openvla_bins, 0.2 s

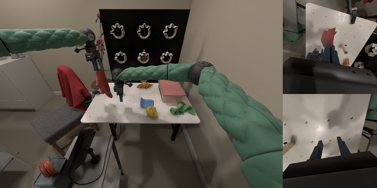R -162 35 831, 0 80 60, 14 59 -79, 45. L -325 -181 740, 0 80 59, 0 -59 80, 3. Base. Head 2 36. Camera 636, 0 -80 -60

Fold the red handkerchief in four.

128 128 128 128 128 128 103 126 126 144 128 128 128 7 128 128 128 128 128
